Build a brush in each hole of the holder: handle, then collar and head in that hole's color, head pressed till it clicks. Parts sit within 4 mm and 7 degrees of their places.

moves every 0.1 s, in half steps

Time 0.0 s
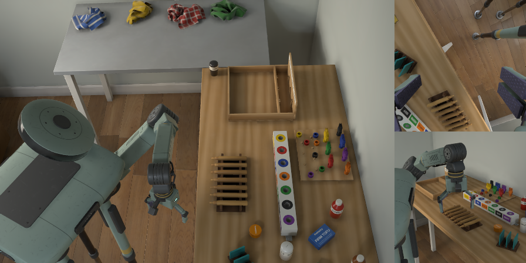C550 R453854455500600500412500548120e446826539

hold
R500494500
R500480500e500482500
R500464500e500464500
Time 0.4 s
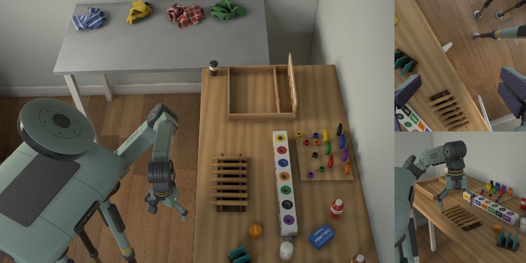C550 R453851455500600500412500548120e446824539

R500454500e500456500
R500454500e498456499
R500458500e500458500
R500472500e503464502
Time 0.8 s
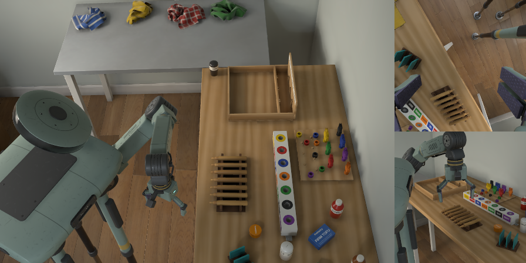C550 R453842455500600500412500548120e445815539

R500488500
hold
hold
hold
hold
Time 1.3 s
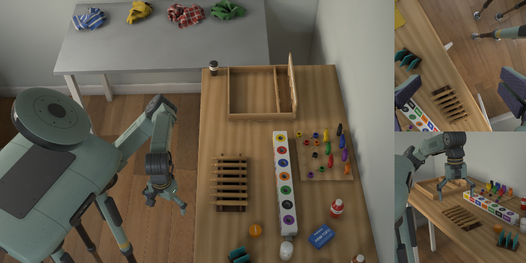C550 R453841455500600500412500548120e446812539

hold
B501502497
B502505493
B504509489
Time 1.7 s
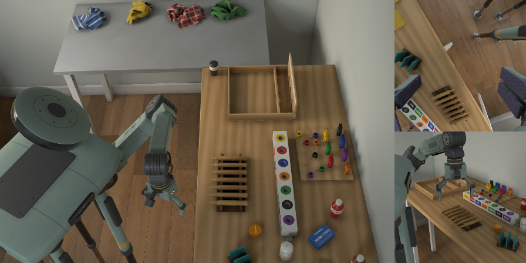C550 R452841455500600500413500550120e446812539

B505513485
B506516480
B508519476
B510522472
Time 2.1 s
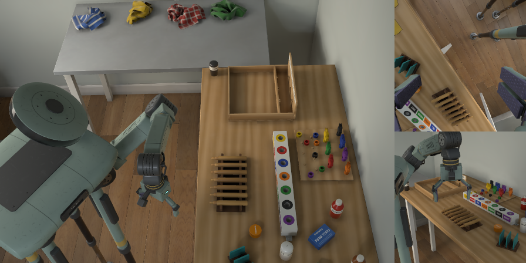C550 R446841455500600500417500555120e446812539

B511525468
B512527465
B513530461
B514532459
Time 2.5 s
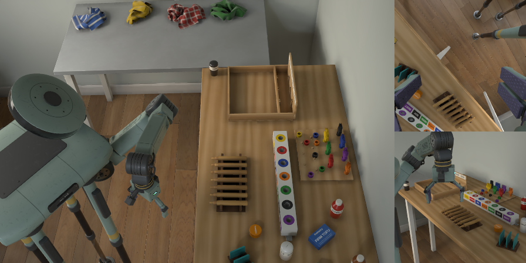C550 R438841455500600500423500564120e446812539

B515535455
B517537452
B517539451
B518541448
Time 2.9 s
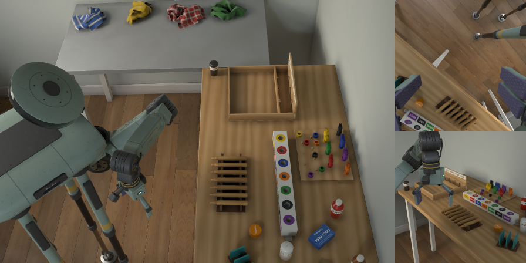C550 R426841458500600500433500574120e447812539

B519541447
B520542445
B520543444
B520543444
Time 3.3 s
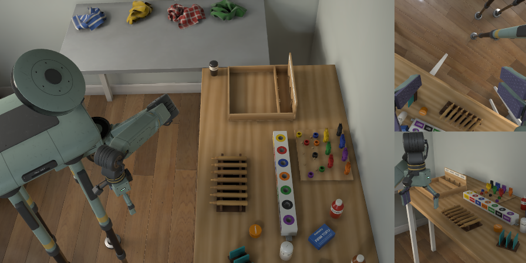C550 R413841462500600500447500585120e447812539

B520544443
B520544443
B520544443
B519543445
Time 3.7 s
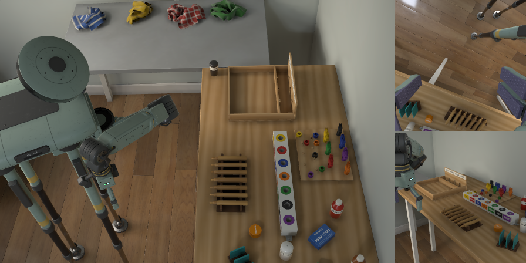C550 R401841469500600500462500592120e448812539

B519542446
B519541448
B518539449
B517538451
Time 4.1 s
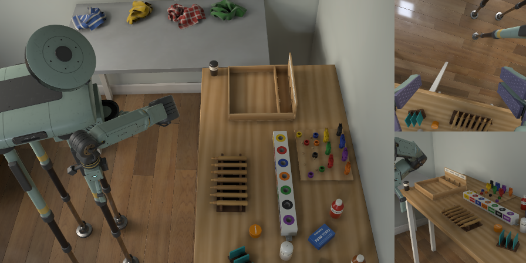C550 R391841477500600500477500597120e449812539

B516536453
B515534456
B514532459
B513529463
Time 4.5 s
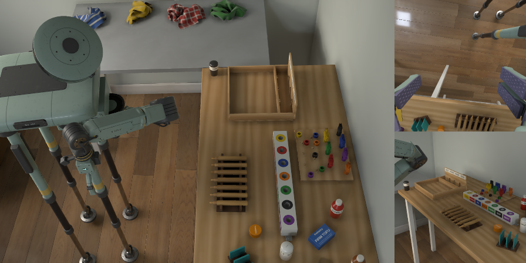C550 R384841485500600500490500600120e449812539

B511526467
B510523471
B509521473
B507518477
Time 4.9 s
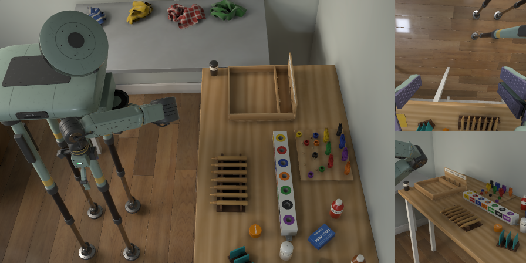C550 R380841491500600500499500600120e449812539

B506514482
B505511486
B503507491
B501504495
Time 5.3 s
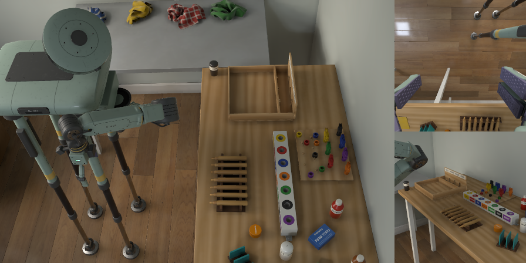C550 R378841494500600500502500600120e449812539

hold
hold
hold
R512504500501500498460e507510497
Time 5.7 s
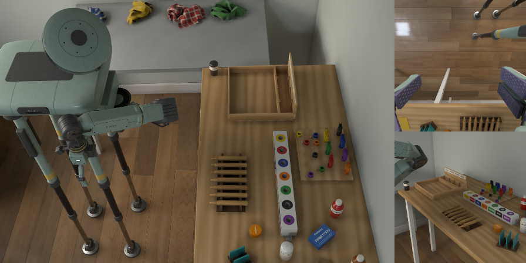C550 R378841494500600500503500600120e449812538

R525510501499500497460e517522496
R546518502499500494460
R566528503500500493460
R584534505502500489460
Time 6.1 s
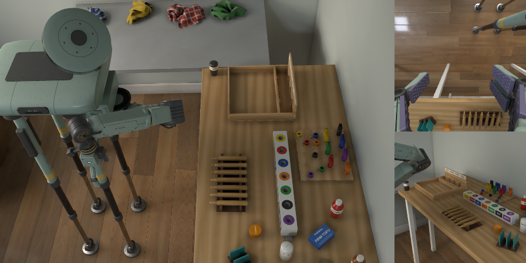C550 R390846494505600500503500600096e455817541

R597538503500500488460
R599540502498500487460
R598540504499500486460
R600540505499500486460e536522555
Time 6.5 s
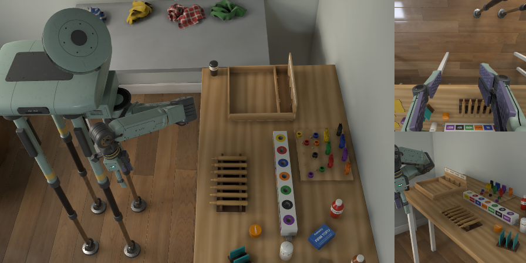C550 R412855495514599499503500600060e465825550

R598538504501500487460e528504569
R598540504501500487500e522498572
R598540504498500487500e521512562
R599542502498500487500e522520556
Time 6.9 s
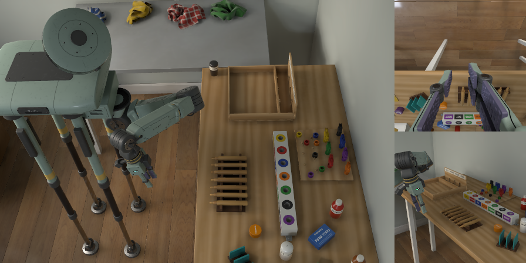C550 R433863496523597499503500600025e471827565

R599544502498500487500e512502561
R598544504499500486500e508500559
R596542505499500486500
R597544503498500487500
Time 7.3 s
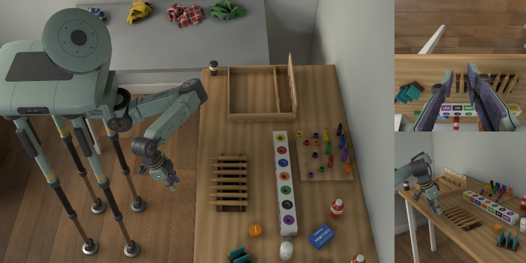C550 R455873497532595499503500600024e474830576

R597544503498500487500
R595544502498500487500
R595546502498500487500
R595546502500500488500
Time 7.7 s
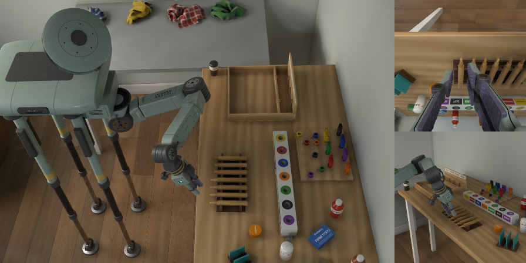C550 R476884498540592499503500600024e476836584

R592544503500500488500
R583540502498500487500
R576536502497500489500
R554524500498500492500
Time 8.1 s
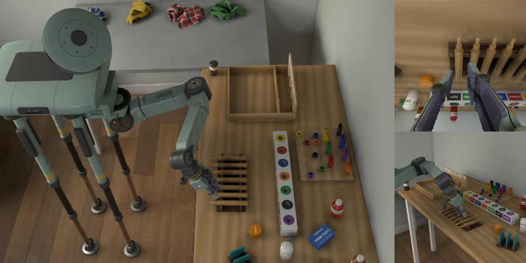C550 R494892499547588499503500600024e478840589

R532514498
R513506498e503510502
R503502499
hold
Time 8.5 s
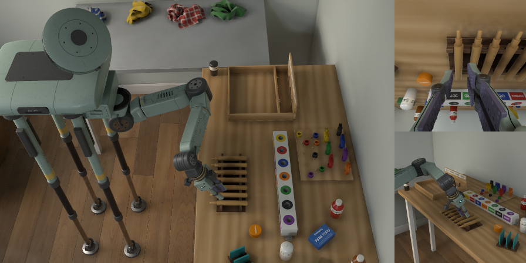C550 R497893499548588499503500600024e478842589

hold
hold
R503508499
R508516498
R515532495500502500500
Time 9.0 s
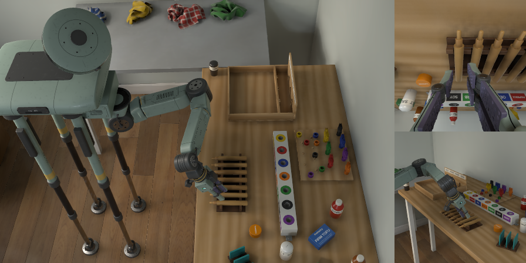C550 R498896498548588499503500600024e478843589

R520544494
R522546495
R520538498
R517530499
